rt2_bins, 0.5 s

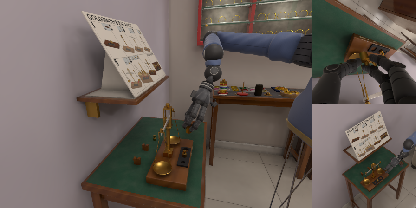R 598 -89 116, 41 42 -81, -31 90 31, 8, tips 0 -17 176, 15 22 178, -15 4 175. Base. Camera 616 604 462, 17 -93 -33, -99 -16 -4

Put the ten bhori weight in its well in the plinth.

0 132 175 100 128 121 96 255 128 127 129 128 128 128 128 128 129 128 128 128
